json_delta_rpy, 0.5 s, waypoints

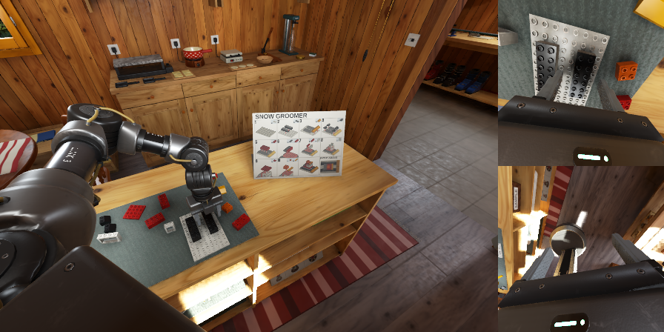R 460 -305 381, 0 0 -100, 0 -100 0, 110. L 438 375 50, 0 0 -100, 83 -55 0, 66. Base. Head 28 42. Camera 124 39 693, 66 35 -67, 47 -88 0

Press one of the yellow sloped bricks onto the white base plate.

{"right": {"position": {"x": -0.1, "y": 0.0, "z": -0.1}}, "left": {"position": {"x": 140.2, "y": 58.8, "z": 17.7}, "rotation": {"roll": 0.1, "pitch": -0.4, "yaw": -7.4}}, "base": {"forward": 0.1, "left": 0.0, "turn_left": 0.0}, "head": {"pan": -0.1, "tilt": 0.0}}
